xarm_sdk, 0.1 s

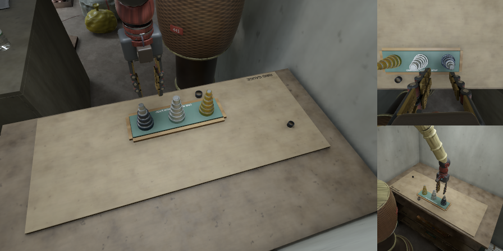R 560 134 178, 1 0 -100, 76 -65 1, 44. Camera 887 446 635, -50 -27 -83, -51 86 3
arm.set_servo_cartesian([559.9, 133.6, 178.1, 179.6, -0.4, 49.5])
arm.set_gripper_position(285)

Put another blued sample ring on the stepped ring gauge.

arm.set_servo_cartesian([512.9, 152.5, 167.5, 179.6, -0.3, 51.0])
